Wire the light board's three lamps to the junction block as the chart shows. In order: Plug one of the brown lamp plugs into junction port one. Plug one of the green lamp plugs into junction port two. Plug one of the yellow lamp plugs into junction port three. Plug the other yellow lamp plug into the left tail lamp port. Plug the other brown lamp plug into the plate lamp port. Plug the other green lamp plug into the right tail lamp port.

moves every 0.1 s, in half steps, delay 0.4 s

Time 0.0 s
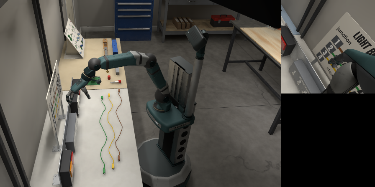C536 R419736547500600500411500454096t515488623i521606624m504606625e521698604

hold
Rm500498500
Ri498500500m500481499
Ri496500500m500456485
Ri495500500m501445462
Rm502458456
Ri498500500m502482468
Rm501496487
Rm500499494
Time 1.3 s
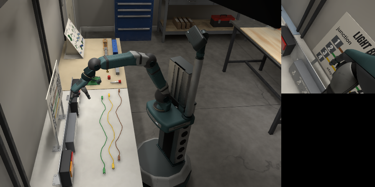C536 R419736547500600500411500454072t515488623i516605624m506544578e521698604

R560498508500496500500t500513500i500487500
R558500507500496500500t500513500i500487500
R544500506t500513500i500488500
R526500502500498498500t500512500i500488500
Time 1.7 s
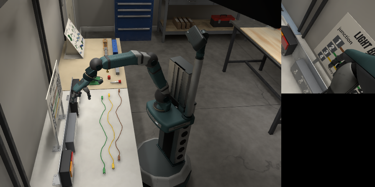C536 R424737548500600500412500453052t515501624i515593625m506544574e525696606

Rt500510500i500493500
Ri500495500
R500500500t500502500i500496500
Rt500499500i500498500
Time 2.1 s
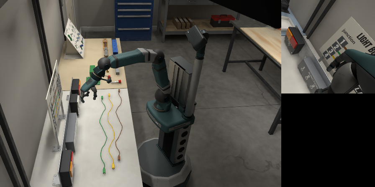C536 R433737549500600500413500451029t515516624i515577625m506544574e534693610

Rt500508498i501490498m500500499 B501500501
Rt500505499i500495499 B507500511
Rt501512497i501488497m500500497 B517500528
R498502496t500497501i499504501m500500501 B528501546
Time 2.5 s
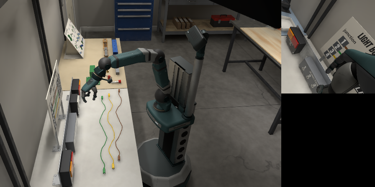C536 R434737549500600500413500451021t515522624i515572625m506543574e534693610

R499502496 B533502555
B533502554
B526501542
Ri500501500 B516500525
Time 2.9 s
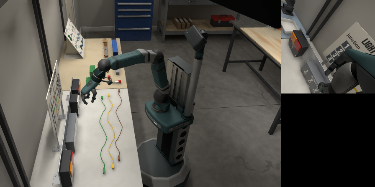C536 R434736536500600500417500445008t516530623i516563624m506543572e529693605

R501498502t500499500
R501498504
hold
hold
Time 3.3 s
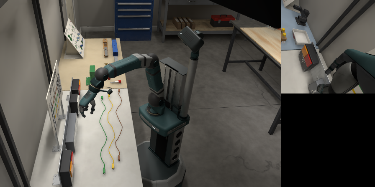C536 R437737515500600500425501434018t515524624i515570625m506543574e523693595

hold
hold
hold
R500494500
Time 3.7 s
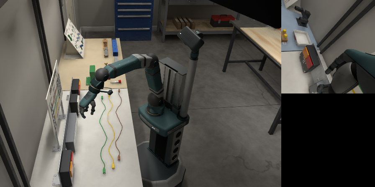C536 R437737515500600500425500434018t515523624i515570625m506543574e523693595

R500484500e500484500
R500474500e500470500
R500466500e500460500
R500456500e500460500
R500446500e498458499
R499448502e500458500
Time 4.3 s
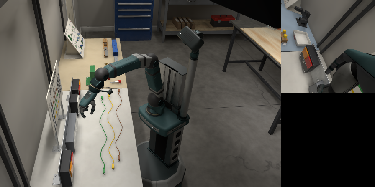C536 R437734515500600500425500434018t515523624i515570625m506543574e523690595

R499456502e500458500
R500458500e500458500
R500458500e500458500
R500460500e500458500
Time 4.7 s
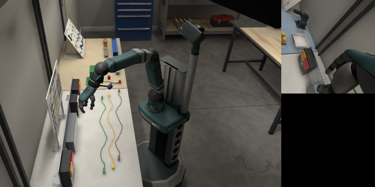C536 R437724515500600500425500434018t515523624i515570625m506543574e523681595

R500460500e500458500
R500458500e500458500
R500458500e500458500
R500458500e500458500
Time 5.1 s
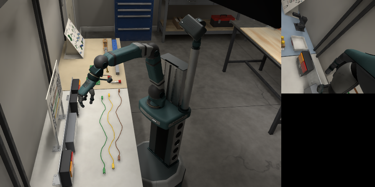C536 R437715515500600500425500434018t515523624i515570625m506543574e523672595

R500458500e500458500
R500458500e500458500
R500458500e500458500
R500460500e500458500
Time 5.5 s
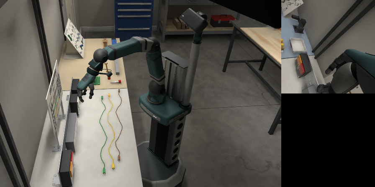C536 R437706515500600500425500434018t515523624i515570625m506543574e523663595

R499460502e500458500
R499458502e500458500
R500458500e500458500
R500460500e500458500
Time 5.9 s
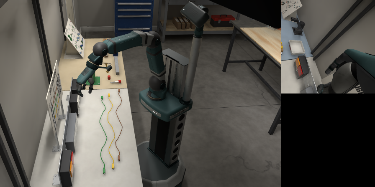C536 R437697515500600500425500434018t515523624i515570625m506543574e523654595

R500466500e500458500
R500476500e502462501
R500486500e500478500
hold
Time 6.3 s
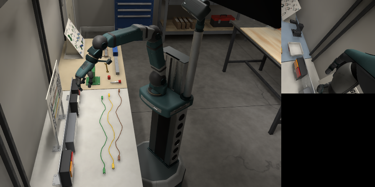C536 R437688515500600500425500434018t515523624i515570625m506543574e523645595

hold
R506522502496504499500
R512550502494508498500
R518576501490510497500
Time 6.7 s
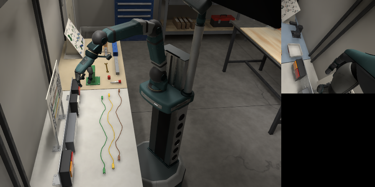C536 R437684515500600500425500434018t515523624i515570625m506543574e523640595

R520592502489512497500
R524602503487514496500
R526606504485514495500
R527606502485514493500
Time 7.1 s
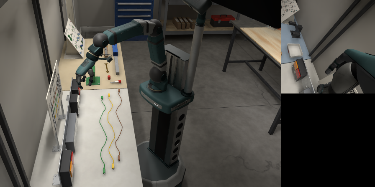C536 R439691515501600497422499437018t515523624i515570625m506543574e525640597

R525606501485514493500
R525606501485514493500
R526606504485514493500
R526606504485512493500
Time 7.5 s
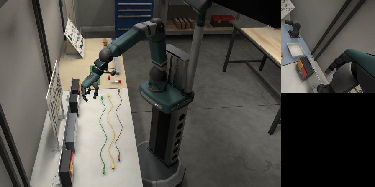C536 R444713515503599487416496446018t515523624i515570625m506543574e527639598

R524606503485512493500
R525606501485512493500
R525606501485512493500
R524606503485512493500
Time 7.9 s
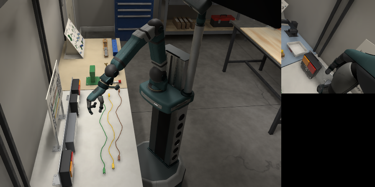C536 R450736515506597476411494455018t515523624i515570625m506543574e524640594

R524606503485512493500
R527606502485512493500
R529606502483512493500
R535604502483510493500
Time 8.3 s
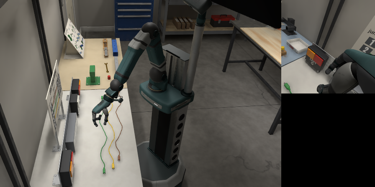C536 R455758515508593465407494464018t515523624i515570625m506543574e514645584

R543600503484508491500
R558586503484506491500
R568570502486502492500
R564548503488498492500
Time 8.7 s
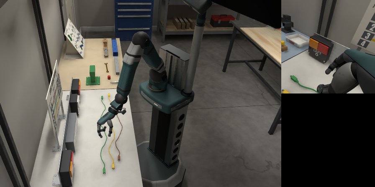C536 R461781515509588454404496473018t515523624i515570625m506543574e501656569

R550528501491498495500
R528512498
R511504499
hold
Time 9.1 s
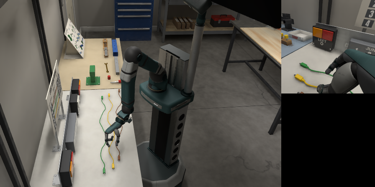C536 R473798515513582444403499476018t515523624i515570625m506543574e496670556

hold
hold
R501512490500498500500
R501528482t501507499i501494499m500500499
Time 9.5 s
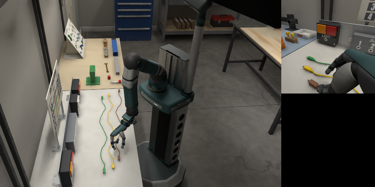C536 R478800515515580442403500475018t515523624i515570625m506543574e496672553

R499540475500496500500t500502500i500498500m500501500
R500544473500496500500t501508499i501492499m500500499
R501540475500496500500t500498500i500502500m500500501
R501534482i499502500
R500528487500498500500
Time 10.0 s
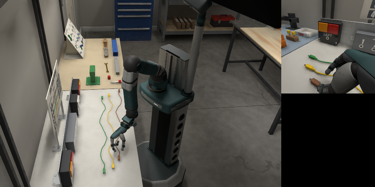C536 R478805511516580442404500473013t516527624i516567625m506544574e495677549

R500522492500498500500
R501516496t499500500
Rt499507499i501494499m500500498
Rt499514497i501487497m500500497
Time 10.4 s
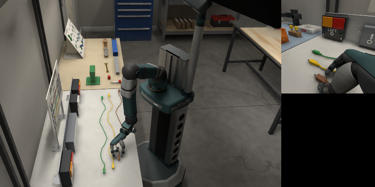C536 R478813507517580442404500471015t516526624i515567625m506544575e494685545

Rt500521494i503481494m500500497
Rt499515496i502487496m500500497
R504504501t497507498i500494499m500500497
R506496502t497504500i499496500m500500497
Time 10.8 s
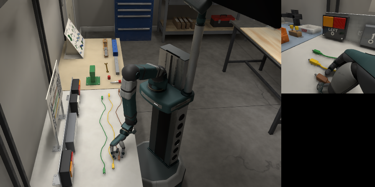C536 R478813507517580442404499471008t518530623i516563624m506544573e494686544

Rt498505499i500495499m500500497
R502498501t500506499i501492498m500500497
Rt500503500i500495499m500500497
Rt500500501i500498500m500500497
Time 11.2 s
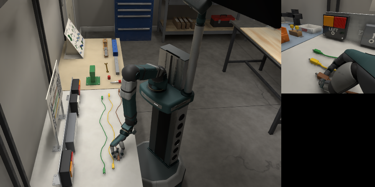C536 R479813507517580443404500471002t517535622i516560624m506544569e494685545

Rt500501500i500499500m500501498
Rt500503500i500497500
R500498500t500504499i500496499
R499480502499502498500t501505499i501494499
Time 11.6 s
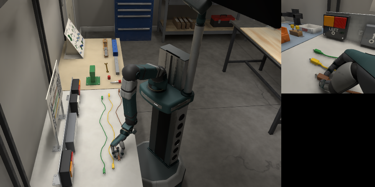C536 R479813507518580443404500471003t517534624i516560624m506544566e494685545

R499462502496506493500i501494498m500500499
R498452501494514486500t501506498i501493498
R495454503492522479500
R488464507491526474500t500507498
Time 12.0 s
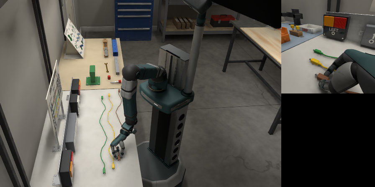C536 R479811507518580442404501471003t517534624i516560625m506545564e495683545

R481474513491528476500
R472484517490530478500
R467492519490530478500
R464498521490532478500
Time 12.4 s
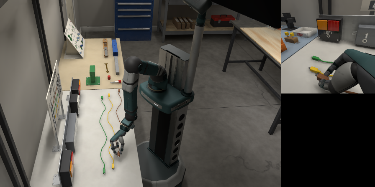C536 R478802507520574435402513485002t517534624i516559625m506545563e497674551

R462502522489532480500
R461502524491530481500
R459502525491530481500
R460502523489532482500
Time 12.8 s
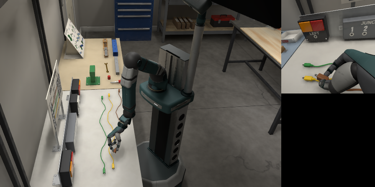C536 R472799511516565426404529505002t517535624i516559625m506545563e495671555

R460504523489532482500
R461502524489532482500
R461502526489532482500
R459502525489532482500
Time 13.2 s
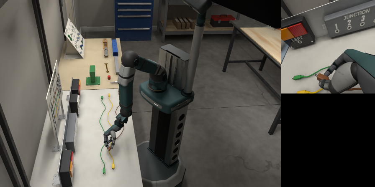C536 R463799515506557418413543523002t517535624i516559625m506545563e491671558

R459502523489532482500t502506498m500501499
R460502523489532482500
R462502522489532482500t502507498i501493498
R460502521489532482500t501509497i501491497
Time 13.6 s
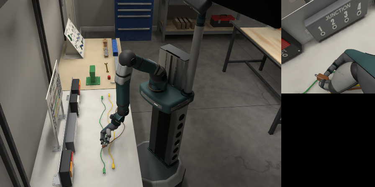C536 R455800520494550413427557538002t517535624i516559625m506545563e488672561

R459504519488532484500t501511497i502489496
R457506516488532484500t501512497i502488496
R458506514488532484500t501514496i502486495
R457508510488532484500t501512496i502488496
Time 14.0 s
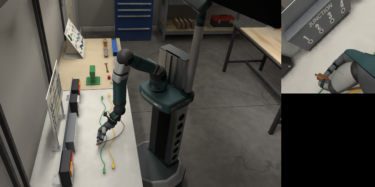C536 R446800524479544413446569548003t518535624i516559625m506546563e485672564

R455510505488532484500t501513495i502486495
R454514499486532483500t501515495i503484494
R457516495488530484500
R466512496491524487500t501512496i503486495
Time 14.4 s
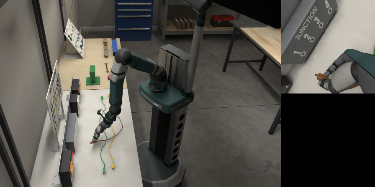C536 R437801527464539415466579551002t518536624i516559625m506546563e482673566

R475508499494516492500t500507498i501491497
R487504500497508495500t500505499i500493498
hold
hold
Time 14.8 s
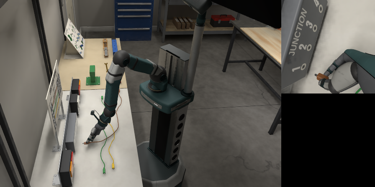C536 R428804526451536421487587548002t518536624i517559625m506546563e480676566

Rt501507498
R496500499499502502500
R482500497497504503500
R470500495495506503500
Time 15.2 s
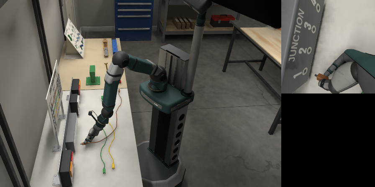C536 R426805526449537422490587548003t518534624i516559625m506546562e479677566

R468500495497504503500
R472500496497502503500
R478500497499502502500
R484500499
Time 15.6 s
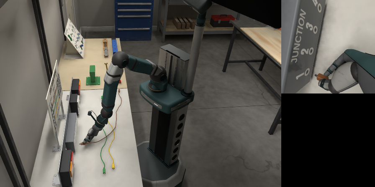C536 R423805526446534423490588546003t518535624i516559625m506546562e478678566

hold
R494498498t500508497i501491497
Rt501510497i502489497
Rt501512496i502487496
